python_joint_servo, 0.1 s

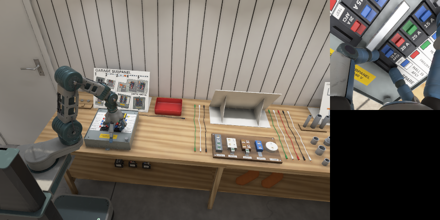R joints 53 -16 10 135 0 32 57, 389 -305 884, 4 -3 -100, -7 -100 2, 32, tips 0 -27 157, 111 0 148, 0 24 156, -115 0 146. Torso joints 595. Base. Camera -635 -696 1939, 76 6 -65, 9 -100 1
arm.servo_j([0.931, -0.287, 0.176, 2.353, -0.002, 0.566, 1.000])
arm.gripper.move(0.032)
arm.move_thumb(0.000, -0.027, 0.157)
arm.move_index(0.111, 0.000, 0.148)
arm.move_middle(0.000, 0.024, 0.156)
arm.move_ring(-0.115, 0.000, 0.146)
torso.move(0.595)
base.move(0.000, 0.000, 0.000)

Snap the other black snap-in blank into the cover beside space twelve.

arm.servo_j([0.930, -0.284, 0.210, 2.354, 0.001, 0.535, 0.999])
arm.gripper.move(0.029)
arm.move_thumb(0.000, -0.025, 0.156)
arm.move_ring(-0.116, 0.000, 0.145)
